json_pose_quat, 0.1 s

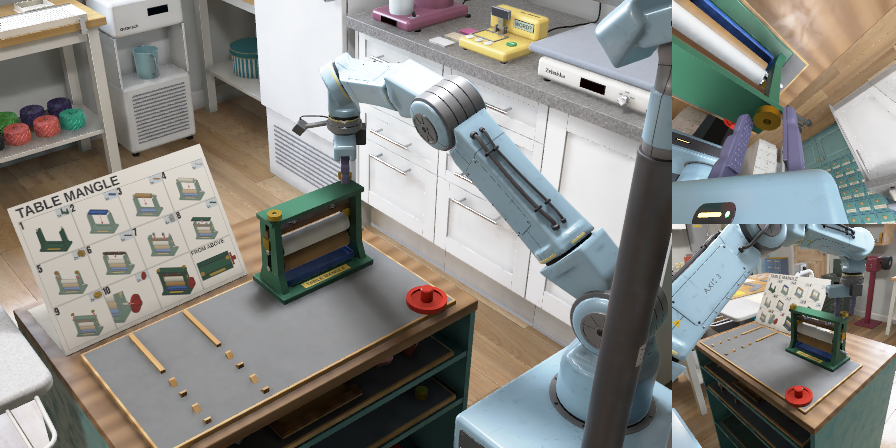R 712 17 207, 0 0 -100, 80 -60 0, 37. Base. Camera -486 949 1005, 68 -51 -52, -61 -79 -2
{"arm": {"position": [0.712, 0.017, 0.207], "rotation": [0.000, 0.896, 0.444, 0.001], "gripper": 0.037}, "base": [0.000, 0.000, 0.000]}

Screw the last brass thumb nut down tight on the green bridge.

{"arm": {"position": [0.716, 0.025, 0.207], "rotation": [0.001, 0.761, 0.648, 0.000]}}
